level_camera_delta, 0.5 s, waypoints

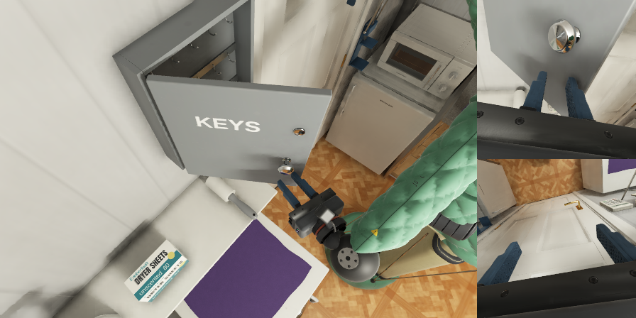R 320 461 757, 0 100 0, -67 0 -74, 110. L 96 609 263, -51 17 84, 86 -1 52, 29. Camera 955, -3 88 47, 100 4 0

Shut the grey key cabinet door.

R500501504500500500500 L488501622499489500500
